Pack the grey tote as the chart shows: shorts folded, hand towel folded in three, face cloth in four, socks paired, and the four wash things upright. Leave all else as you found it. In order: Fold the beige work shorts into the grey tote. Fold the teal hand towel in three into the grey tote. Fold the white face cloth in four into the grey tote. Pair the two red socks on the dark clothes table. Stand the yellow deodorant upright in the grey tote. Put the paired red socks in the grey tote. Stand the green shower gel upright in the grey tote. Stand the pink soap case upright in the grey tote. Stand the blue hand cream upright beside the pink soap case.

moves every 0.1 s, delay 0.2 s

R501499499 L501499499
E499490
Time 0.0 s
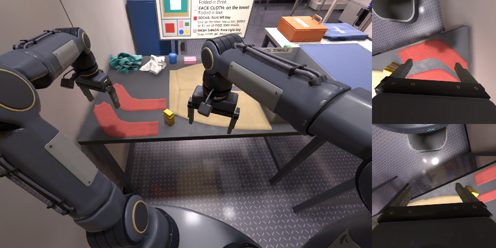C551 R521602329500600500405500532110e557535260 L424612366500600500405500532110e434539290 E519550

E498465
E497432
E496405
E495394
E495404
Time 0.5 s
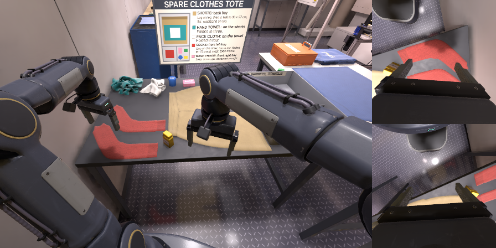C542 R520605328500600500405500531110e557539259 L422615364500600500405500532110e433543288 E518541

E497433
hold
hold
hold
hold
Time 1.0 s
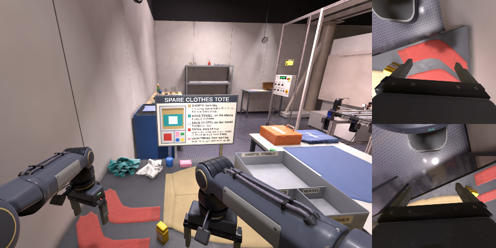C518 R518614327500600500404500530110e556548258 L420625360500600500404500530110e432552284 E517518

hold
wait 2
B503498502
B511494508
R501500499 B521488516
B531483523
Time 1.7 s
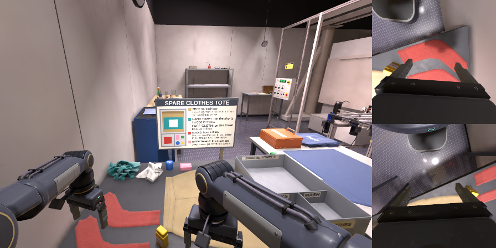C518 R518614327500600500404500529110e556548258 L420625361500600500404500530110e433552285 E517517

B539479529
B546475534
B552472539
B555470542
B558469544
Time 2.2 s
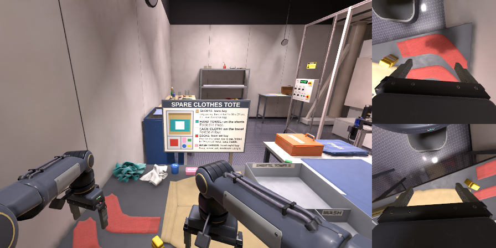C518 R518615327500600500404500529110e555548256 L420625361500600500404500530110e431552284 E517517

L500499499 B559469544
B557470542
B554471540
B548474536
B543477532
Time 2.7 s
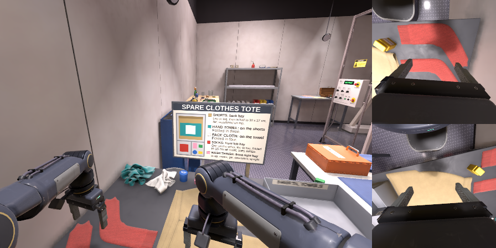C518 R518615326500600500404500530110e554548255 L419625360500600500404500530110e430552283 E517517

B534481526
B526485519
R500499498 B516491512
hold
hold
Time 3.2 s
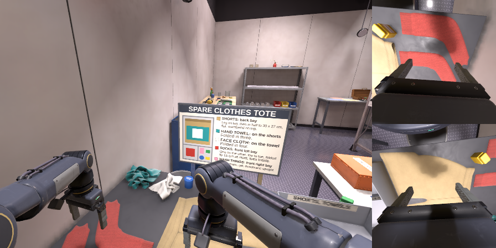C518 R518615326500600500404500529110e555548257 L419625360500600500404500530110e431552283 E517517

hold
hold
hold
R501498499 L501497499
R500493498e500494500 L500492498e500494500
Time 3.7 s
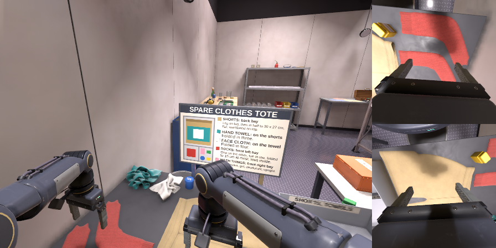C518 R518615326500600500404500529110e556548258 L420625360500600500404500529110e432552284 E517517

R500487498e500487500 L500486498e500487500
R500481498e500481500 L501481499e500481501
R501477499e500479500 L501477499e500479501
R501472499e500479500 L501472499e500478500
R501475499e500479500 L500474499e500479500
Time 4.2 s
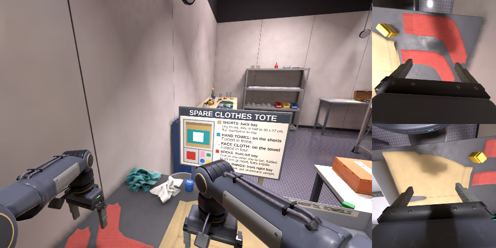C518 R518614326500600500404500530110e556549258 L420624360500600500404500530110e432553284 E517517

R501478499e500479500 L500477499e500479500
R501480499e499479500 L501479498e500479501
R500479499e499479500 L501479498e500479500
R500478498e500479501 L501478499e500479500
R501478498e500479501 L500478499e500479501
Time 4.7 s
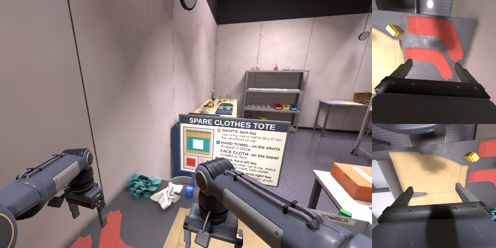C518 R518613326500600500404500529110e556549258 L420623360500600500404500530110e432553284 E517517

R501478499e500479500 L501478499e500479501
R501479499e500479500 L501479499e500479500
R500479499e500479501 L501478498e500479500
R501478498e500479500 L500478498e500479500
R501478498e500479500 L501477499e500479500
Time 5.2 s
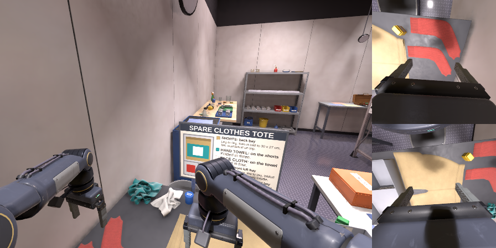C518 R518613326500600500404500529110e556549258 L420623360500600500404500530110e432553284 E517517

R501479498e500480500 L501479499e500480501
R501481499e500480501 L501481499e500480501
R501485499e499479501 L501484498e500480501
R501492499e499486501 L500491498e500487501
R500496498 L500496499
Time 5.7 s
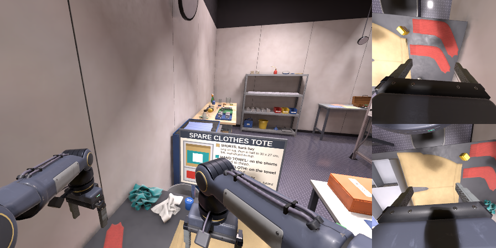C518 R518613326500600500404500529110e556549258 L420624360500600500404500530110e432553284 E517517

hold
hold
hold
L501498498
R506501500500503500495 L504501499500503500495
R519507502500509500500 L510507502500509500500
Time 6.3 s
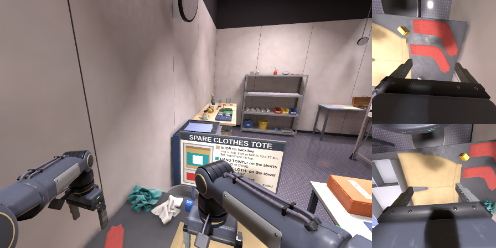C518 R518615326500600500404500529110e556548258 L419625360500600500404500530110e432552284 E517517

R530512503500515500491 L516512506500515500491
R534514504500517500500 L519514507500517500500
R533514504500517500495 L519514506501517500495
R532513503501517500500 L518514505501517500500
R533513503501517500496 L518514506500517500496
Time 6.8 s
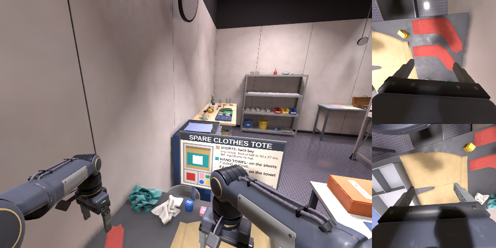C518 R528619328500600499412500547101e559548257 L425630363500600499412500547101e433553287 E517517

R533513504500517500500 L518514506500517500500
R534514504500518500495 L519514506500517500495
R533514504500517500500 L519514506500517500500
R532513504500516500495 L518513506501517500495
R533513504500517500500 L518514506501517500500
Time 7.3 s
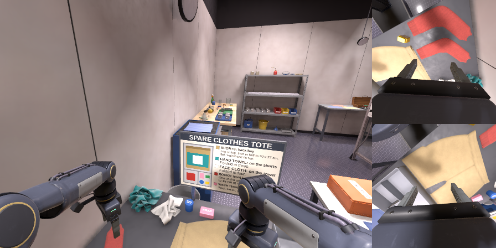C518 R546627331500600500432500573087e564548257 L435638367500600499431500573087e433555292 E517517

R533513503500517500496 L518514506500517500496
R533514503501517500500 L518514506500517500500
R533514504501518499495 L518514507501517500495
R533514504500517499500 L518514506501517500500
R533514504500517500496 L519515506500518500496
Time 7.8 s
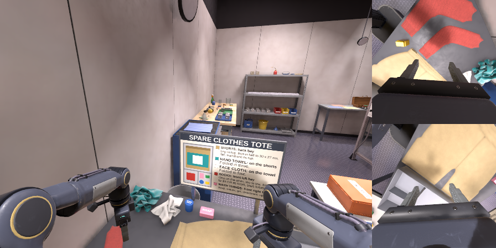C518 R563635333499600500458500591078e567549260 L444646371500600500458500591078e434557299 E517517

R534514504500518500500 L518515506500518500500
R533513504500517500495 L518514507500517500495
R532513504500517500500 L518514506500517500500
R533514504501517500496 L518514506501517500496
R532514504501517500500 L517514506501517500500
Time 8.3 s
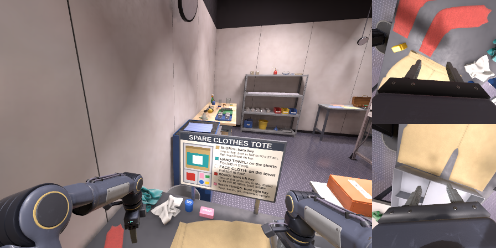C518 R581643336500600499489501599064e569552266 L454654375500600500489500599064e435561306 E517517

R532513503500517499495 L518514506500517500495
R533514504500517499500 L518514507500517500500
R528512504500514500500 L516512506500514500500
R515506501501508500500 L508506502501508500500
R504500499 L502501499
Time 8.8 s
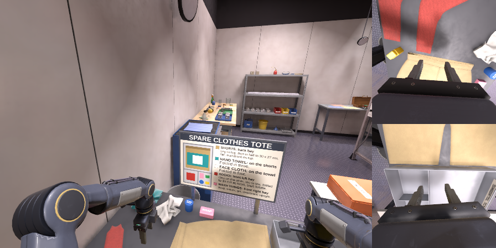C518 R598650339500600500521500598055e573556274 L463663379500600500521500598055e438566314 E517517

hold
R499499499500500500500
hold
hold
hold
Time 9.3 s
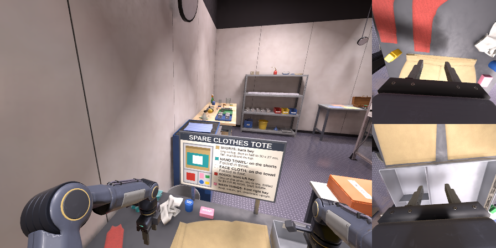C518 R602652340500600500528500596055e574558275 L465664379500600501528499596055e438567316 E517517

hold
E497506
E485527
E468558
E452587
E445601
E448596
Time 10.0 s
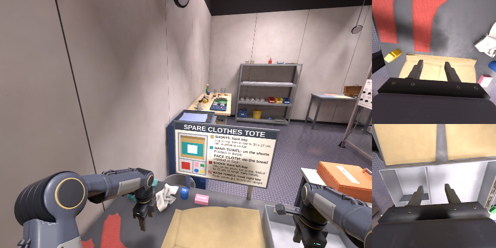C523 R596650345500600500523500597055e571555279 L457662377500600501523499597055e434565312 E514523

L500498499 E462570
hold
L500499499
hold
hold
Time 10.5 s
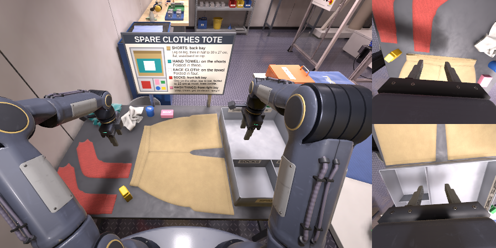C548 R566640366500600500499500600055e557546297 L423652366500600501500499600055e415555297 E501548

hold
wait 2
B505501501
B518502502
B532505504
B542506505
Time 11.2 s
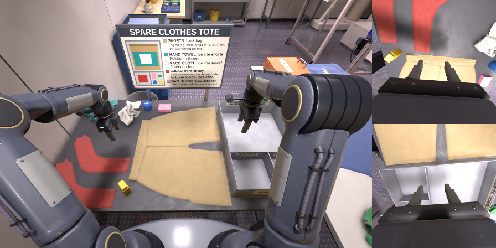C549 R564640367500600500498500600055e556545298 L422652365500600501499499600055e414555297 E500549

B544506505
B536505505
B522504503
hold
hold
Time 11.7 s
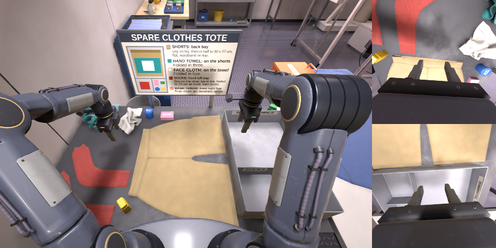C550 R564640367500600500498500600055e556545296 L422652364500600500499500600055e415555295 E500549

hold
hold
hold
hold
hold
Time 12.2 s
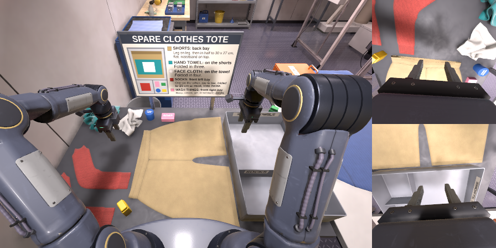C549 R564640367500600500498500600055e556545297 L422652365500600501499499600055e415555296 E500549

R493499507502493498500 L506499504501493499500
R486500516504486497497 L511500511501486499497
R483501519504483496500 L513501514501483499500
R486502518504483496500 L512501513502483498500
R486502518505483496500 L512501512502483498500
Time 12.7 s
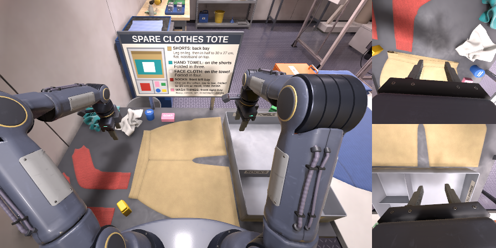C549 R561640371502600503488498599055e554546299 L424652368501600501488499599055e416556298 E500549

R486502519505483496500 L512502512502482499500
R486503519505484496500 L512503512502483499500
R487504519505484496500 L511504512502483498500
R487505519505483495500 L511504512502483498500
R488505519504483495497 L510504511502483498497
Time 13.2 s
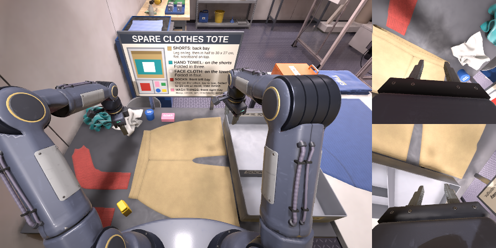C550 R553641381508599512458492590052e550549303 L430654374502600505457497590052e420557303 E500549

R489505518504483496500 L510505511502483499500
R490506518505483496500 L510506512502483499500
R491507519505483496500 L510506511502483498500
R491508518504484496500 L508506510501483498500
R492508518505484496500 L508507511502483498500
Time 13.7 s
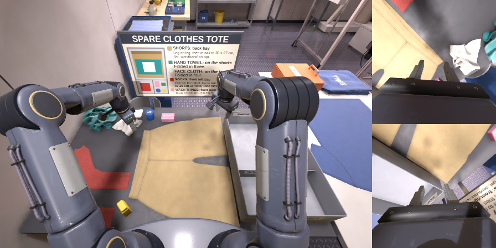C550 R547645392510597523431490572049e547553308 L436657381503600509431496572049e425560308 E500549

R492509519505483496500 L509508511502483499500
R494509519505483496500 L508508510502483499500
R494510519504483496497 L508508510502483498497
R495510519504483496500 L507509510502483498500
R495511519505483496496 L507509511502483499500
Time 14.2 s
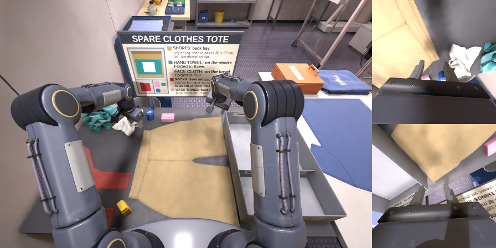C550 R542650402509594534411492546049e547559313 L440661388503599513411497546049e430563313 E500549

R497511519505483496500 L507510510501483499496
R498512518505483496500 L507510509502483498500
R499513518505484496500 L506510510502483498500
R499514518504485497500 L506511509502484499500
R500518519503490498500 L505513509501490499500
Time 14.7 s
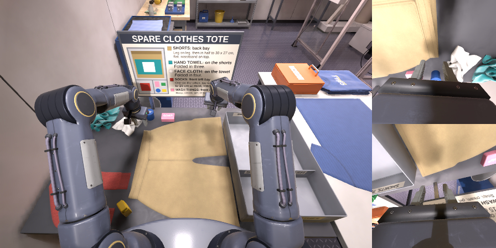C550 R540656413504590543401497515045e549566319 L443667394501599516401499515045e435567318 E500549

R501524519 L505517509
R499532519 L504521509500500500500
R500538519 L504525509
R501543518 L503527508
R501541517 L503525507
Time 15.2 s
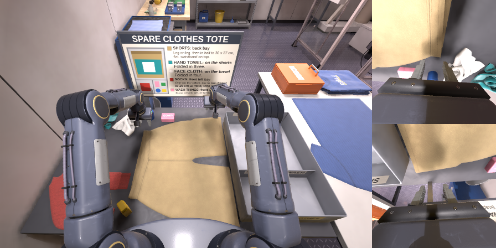C550 R539668424500588547400500500045e551580327 L446675399500599517400500500045e439574323 E500549

R500527510 L503516504
hold
hold
R500498498
hold
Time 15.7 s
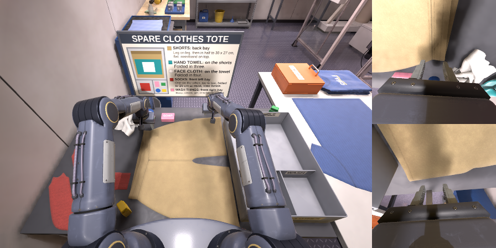C550 R539685431500588547400500500045e550598333 L447686402500598517400500500045e441583328 E500549

hold
hold
R500498498 L500499499
hold
hold
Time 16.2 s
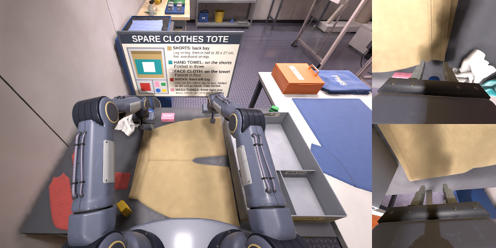C550 R539685431500588547400500500045e550598333 L447686402500598517400500500045e441583328 E500549

hold
R500505499 L500505499
R500512500 L500511499
R500515501 L500515500
R499514500 L500514500
R499514500 L500513500
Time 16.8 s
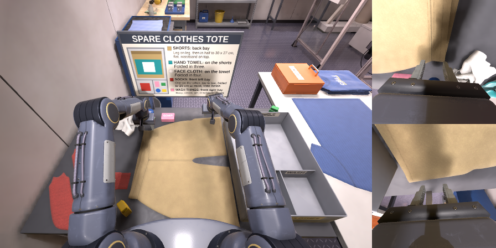C550 R539687431500588547400500501045e550600334 L447688402500599517400500500045e441584329 E500549

R499513500 L500511500
R500507500 L500507500
L501502499
R500499498500500500497 L501499499500500500497
R500499498 L500498499500500500509
